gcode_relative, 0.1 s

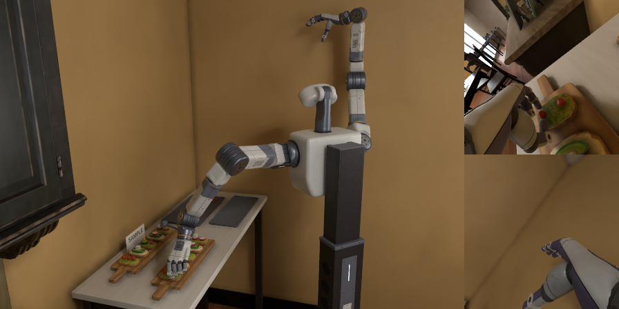R 376 -179 955, 58 37 -72, 63 36 69, 96, tips 15 -12 123, 21 106 124, 4 106 125, -13 107 122, -28 104 102. L -43 735 34, 0 0 -100, 76 -66 0, 12, tips 17 -27 107, 18 -66 108, 7 -43 73, -10 -40 64, -22 -40 57. Base. Camera -1402 1080 871, 89 -39 -25, -41 -91 -2

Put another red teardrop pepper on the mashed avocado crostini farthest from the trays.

T2 G91 G1 X0.1 Y0.1 Z5.4 A0.0 B0.0 C0.0 S12.3
